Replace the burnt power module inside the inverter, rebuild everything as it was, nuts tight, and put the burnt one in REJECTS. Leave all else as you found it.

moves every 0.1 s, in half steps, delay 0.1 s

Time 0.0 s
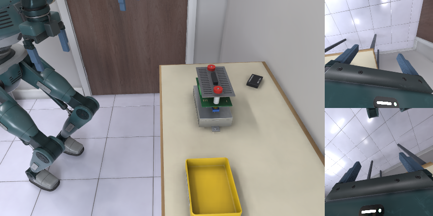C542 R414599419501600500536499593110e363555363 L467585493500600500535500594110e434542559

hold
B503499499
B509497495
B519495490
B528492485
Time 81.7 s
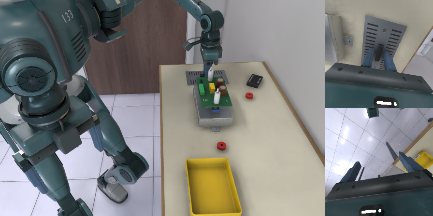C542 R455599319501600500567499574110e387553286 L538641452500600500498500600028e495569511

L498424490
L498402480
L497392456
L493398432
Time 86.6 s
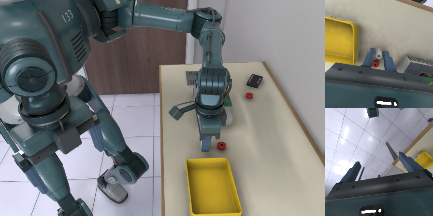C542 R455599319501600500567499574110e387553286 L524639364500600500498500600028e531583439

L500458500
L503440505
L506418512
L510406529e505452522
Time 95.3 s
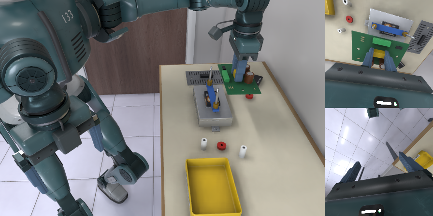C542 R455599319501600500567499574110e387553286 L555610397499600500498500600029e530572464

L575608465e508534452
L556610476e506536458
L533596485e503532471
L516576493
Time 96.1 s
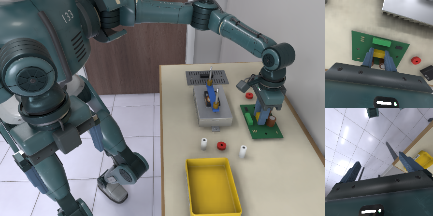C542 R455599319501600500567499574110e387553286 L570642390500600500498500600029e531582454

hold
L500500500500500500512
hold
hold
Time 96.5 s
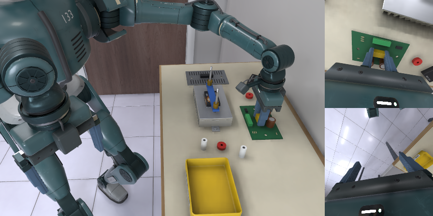C542 R455599319501600500567499574110e387553286 L570642390500600500498500600038e531582454

hold
hold
L500486500
L500464500
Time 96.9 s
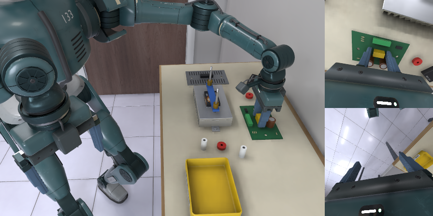C542 R455599319501600500567499574110e387553286 L570641390500600500498500600041e531581454

L499436502
L498412499
L482410516
L454422540
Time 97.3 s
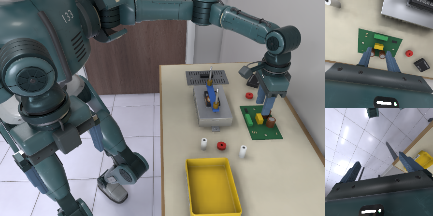C542 R455599319501600500567499574110e387553286 L569625391500600500498500600041e531576456

L431436565e483474587
L414442577
L406448584
L404454587
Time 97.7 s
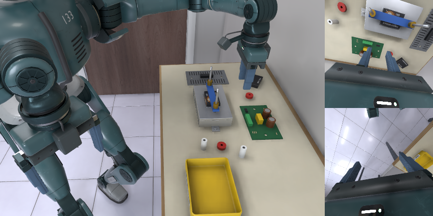C542 R455599319501600500567499574110e387553286 L555613404501600500498500600041e528572470

L412472580
L422494571
L445524548
L474554523
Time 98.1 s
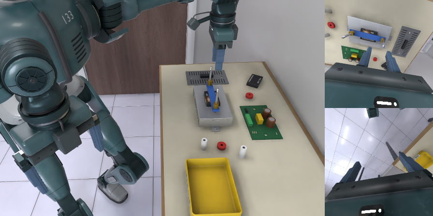C542 R455599319501600500567499574110e387553286 L536610421501600500498500600041e517571491

L495574503
L500582500
L500568500
L500546500
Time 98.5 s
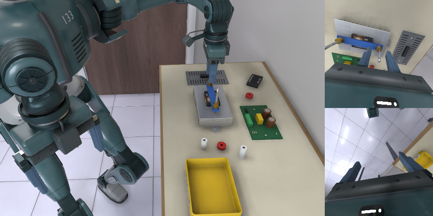C542 R455599319501600500567499574110e387553286 L535625421500600500498500600041e515573493

L500522500
hold
hold
L501498498500500500468
hold
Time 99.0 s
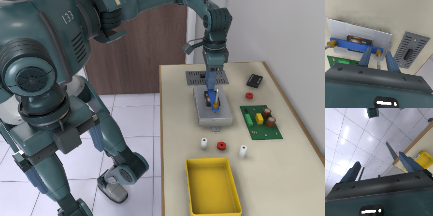C542 R455599319501600500567499574110e387553286 L535628421500600500498500600041e515574493

L500500500
hold
hold
hold
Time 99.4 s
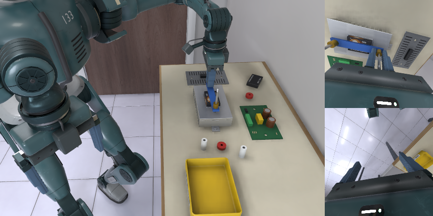C542 R455599319501600500567499574110e387553286 L535628421500600500498500600015e515574493

hold
L500484500500500500494
L500458500
L500424500
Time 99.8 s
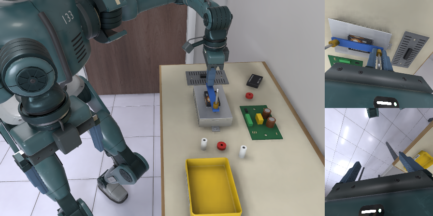C542 R455599319501600500567499574110e387553286 L536624421500600500498500600015e515573493

L498396499
L480410486e512484482
L453456469e516488474
L433518456e517500473
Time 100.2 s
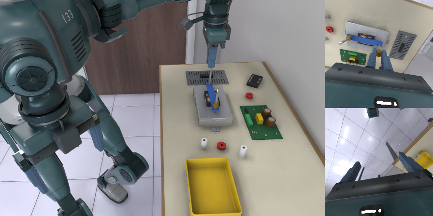C542 R455599319501600500567499574110e387553286 L531607418500600500498500600015e518570490

L427572451e521512471
L431606454
L442620460
L459612472
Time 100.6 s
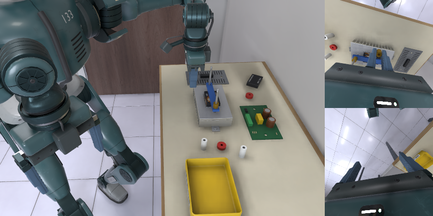C542 R455599319501600500567499574110e387553286 L517627409500600501498499600015e522575483

L479588485
L491560495
L496540499
L500522500
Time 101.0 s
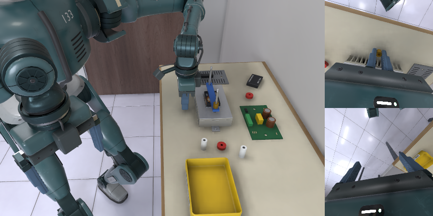C542 R455599319501600500567499574110e387553286 L513642407500600500498500600015e523579481

hold
L502502501
hold
L500502500500500500513
hold
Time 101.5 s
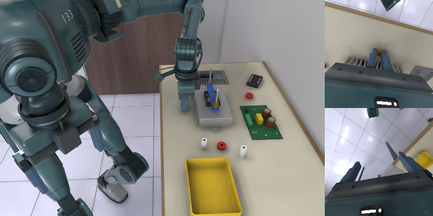C542 R455599319501600500567499574110e387553286 L513642407500600500498500600015e523579481

hold
hold
hold
L500486500
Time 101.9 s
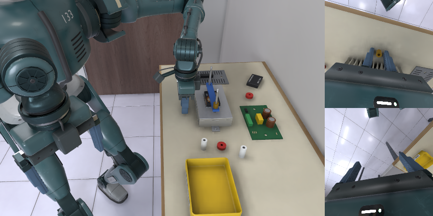C542 R455599319501600500567499574110e387553286 L513643407500600500498500600028e523580481

L500462500
L505434497
L513416493
L527406483
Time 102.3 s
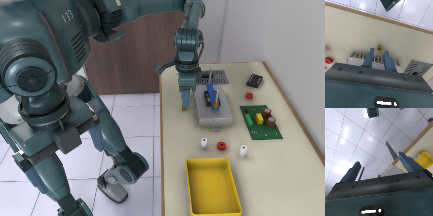C542 R455599319501600500567499574110e387553286 L515630406500600500498500600028e523577481

L543404473e517474470
L557410461e522472454
L568420455
L569446453
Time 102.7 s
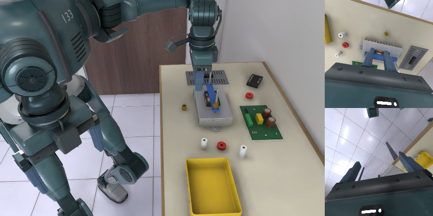C542 R455599319501600500567499574110e387553286 L526611398500600500498500600028e527571472

L565478458
L547518471
L521552486
L504574498
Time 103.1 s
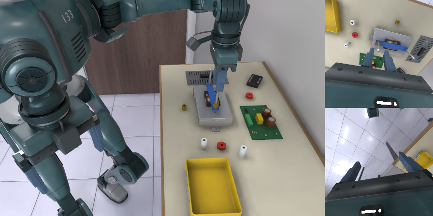C542 R455599319501600500567499574110e387553286 L536613392500600500498500600028e529572465

L499580502
L500568500
L500546500
L500522500
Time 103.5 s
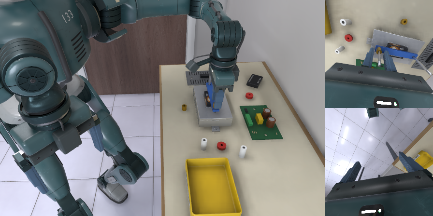C542 R455599319501600500567499574110e387553286 L536626392500600500498500600028e529577466

hold
hold
L500500500500500500481
hold
hold
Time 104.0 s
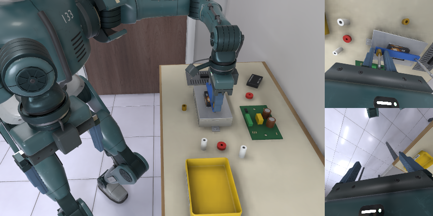C542 R455599319501600500567499574110e387553286 L536628392500600500498500600019e529577467

hold
hold
L500484500500500500494
L500458500e502480501
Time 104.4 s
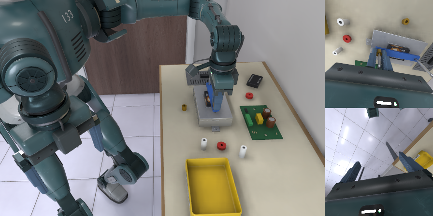C542 R455599319501600500567499574110e387553286 L536628392500600500498500600015e529577467

L500424500e504468493
L500394500
L513410477
L535456444
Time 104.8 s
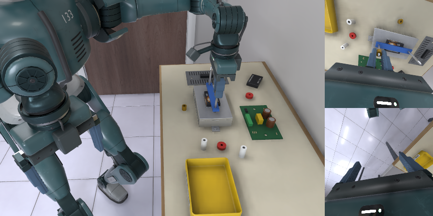C542 R455599319501600500567499574110e387553286 L536610392500600500498500600015e530571463

L552518421
L553568422
L542606439
L528626459e499544466
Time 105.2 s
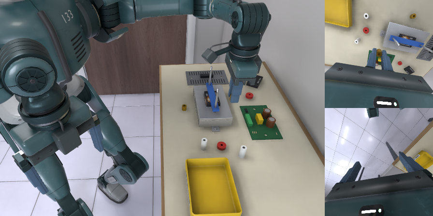C542 R455599319501600500567499574110e387553286 L546616377499600501498499600015e532575448

L517618475e498536480
L509594489
L503566497
L500544500
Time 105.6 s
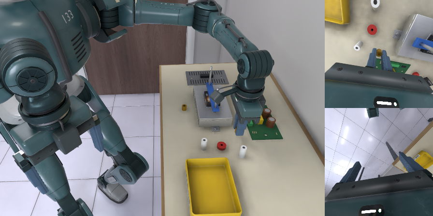C542 R455599319501600500567499574110e387553286 L549638372500600500498500600015e531582445

L500524500
L500510500
hold
hold
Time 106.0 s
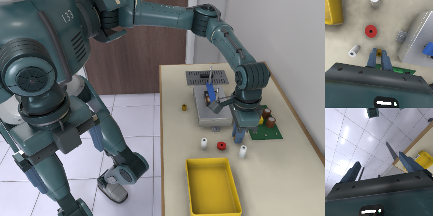C542 R455599319501600500567499574110e387553286 L549643372500600500498500600015e531583445

hold
L499502502500500500518
hold
hold
hold
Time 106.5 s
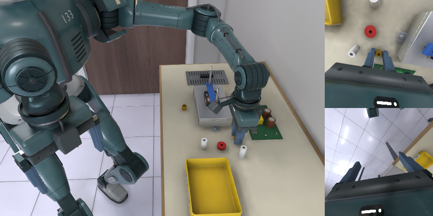C542 R455599319501600500567499574110e387553286 L549643372500600500498500600032e531583445

hold
L500484500
L500462500
L499434504500508500500
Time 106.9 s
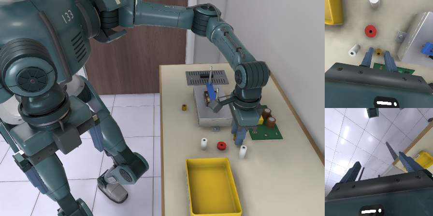C542 R455599319501600500567499574110e387553286 L549639372500600500498500600033e531582445

L496410512500518500500
L489396530500538500500
L480396550500564500500
L475412565500582500500e498464560
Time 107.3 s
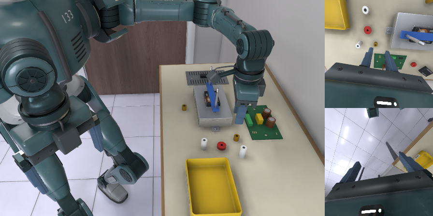C542 R455599319501600500567499574110e387553286 L547619378501600500526500597033e532574451

L473430571500592500500e491468565
L472452573502596501500
L470470571502596501500
L470494571502594501500
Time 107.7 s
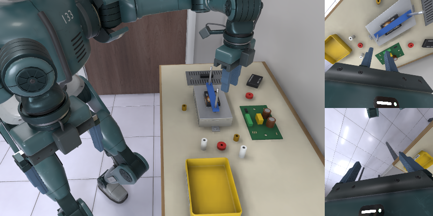C542 R455599319501600500567499574110e387553286 L541607393500600499582500558033e529570466

L472520573501594498500
L478548559500578500500
L484574539502552501500
L492584519502528501500
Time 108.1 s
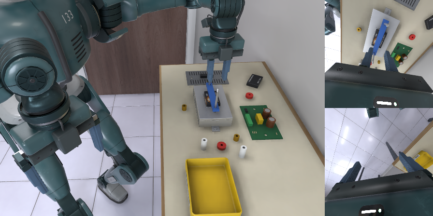C542 R455599319501600500567499574110e387553286 L536616406500600500600500506033e524573479

L498578506
L500562503
L500540500
L500520500
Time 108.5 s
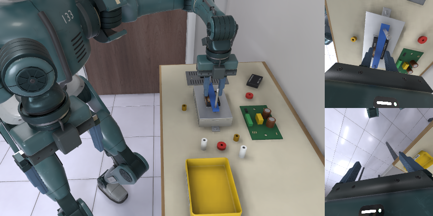C542 R455599319501600500567499574110e387553286 L536629407500600500600500501033e523576481

hold
L500502500
hold
L500500500500500500467
hold
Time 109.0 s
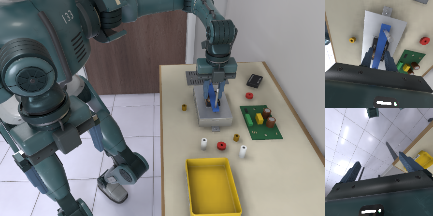C542 R455599319501600500567499574110e387553286 L536630407500600500600500502031e523577481

hold
hold
hold
L500482500
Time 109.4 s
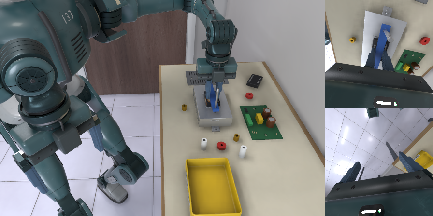C542 R455599319501600500567499574110e387553286 L536630407500600500600500502019e523577481

L500454500e503482497
L500416500
L500384500
L482398480
